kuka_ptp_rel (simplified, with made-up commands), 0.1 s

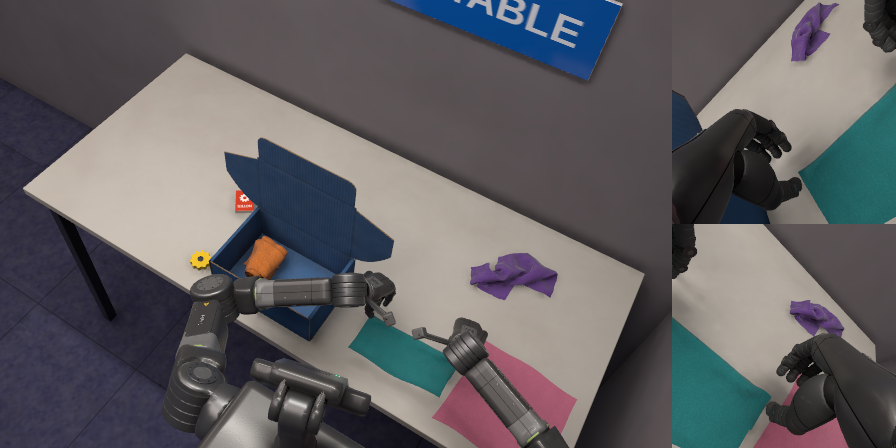R joints 70 40 -77 110 41 -74 61, 508 -118 884, 1 0 -100, 99 16 1, 34, tips 15 23 124, 21 71 125, 4 71 125, -12 72 122, -28 74 110. L joints 57 32 -60 109 34 -84 51, 506 88 884, 1 0 -100, -98 19 -1, 33, tips 15 -23 125, 21 -71 125, 4 -71 125, -13 -71 122, -28 -73 110. Torso joints 281. Base. Camera -252 -183 2297, 52 28 -81, 52 -86 4

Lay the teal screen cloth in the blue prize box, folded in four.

R: PTP_REL {A1 0.03, A2 0.04, A3 0.05, A4 0.03, A5 0.07, A6 -0.03, A7 -0.05}
R: GRIP(39.9)
L: PTP_REL {A1 0.03, A2 0.01, A3 0.04, A4 0.04, A5 0.05, A6 -0.05, A7 -0.01}
L: GRIP(40.4)
